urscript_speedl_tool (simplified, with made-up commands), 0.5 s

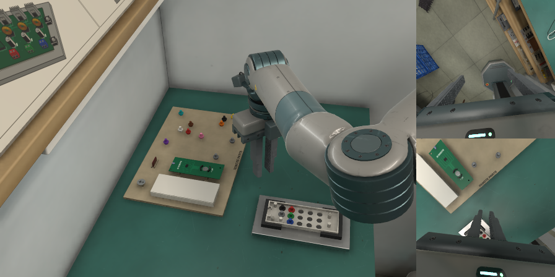R 92 720 725, 1 100 0, 90 -1 44, 20. L 592 461 160, 0 100 0, -76 0 65, 128. Base. Camera 785, -3 65 76, 100 5 0

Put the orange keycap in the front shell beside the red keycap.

right: speedl(in_tool([0.237, 0.020, 0.002, 0.00, 0.00, 0.00]), a=5)
right: rq_move(215)
left: speedl(in_tool([0.000, 0.001, 0.000, 0.00, 0.00, 0.00]), a=5)
left: rq_move(0)
set_base([0.000, 0.000, 0.000])
